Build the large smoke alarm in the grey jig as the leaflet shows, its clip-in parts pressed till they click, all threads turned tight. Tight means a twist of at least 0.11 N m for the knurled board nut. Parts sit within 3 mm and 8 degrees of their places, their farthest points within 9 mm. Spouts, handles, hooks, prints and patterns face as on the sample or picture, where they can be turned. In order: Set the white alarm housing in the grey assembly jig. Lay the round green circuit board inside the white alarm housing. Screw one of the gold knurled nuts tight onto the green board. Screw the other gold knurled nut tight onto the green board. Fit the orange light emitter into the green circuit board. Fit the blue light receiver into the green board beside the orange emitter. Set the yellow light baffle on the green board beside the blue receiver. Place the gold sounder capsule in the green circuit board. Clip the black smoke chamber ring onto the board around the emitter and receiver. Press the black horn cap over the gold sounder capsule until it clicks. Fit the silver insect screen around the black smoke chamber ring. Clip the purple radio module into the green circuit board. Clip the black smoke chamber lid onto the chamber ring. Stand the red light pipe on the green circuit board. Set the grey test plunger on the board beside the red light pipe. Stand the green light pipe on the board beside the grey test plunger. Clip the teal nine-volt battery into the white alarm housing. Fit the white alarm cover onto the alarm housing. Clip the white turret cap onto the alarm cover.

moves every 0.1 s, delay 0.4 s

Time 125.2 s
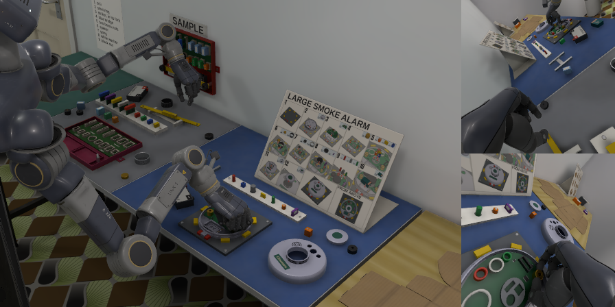C532 R500763572504600498589495455005t517532606i519560608m506543569r491540561l479539554e440737515 L459740719500600500430500571012t515472624i515435625m507456574r490460566l479461559e381707699

R500500500500497500500t501501499m500500504r500500503
R501500499500479500500m500500504r499501503
R501500498500458501500i499500499r500500502l500500502e482503463
R499499498500447501500r500500502
R499499499501445500500m500500501l500500502e483495457
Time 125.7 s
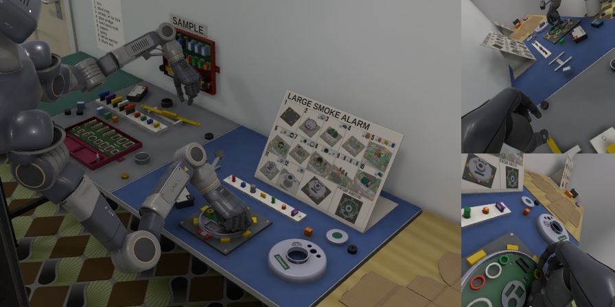C532 R500763571504600498587495451010t516529606i519564608m506543570r491540562l479539556e442736518 L458739718500600500430500571012t515472624i515435625m507456574r490460566l479461559e381707699

R500499501501447500500
R501499501501449500500
R500499500501450500500
R498499502501451500500
R496500504501452500500i500499500
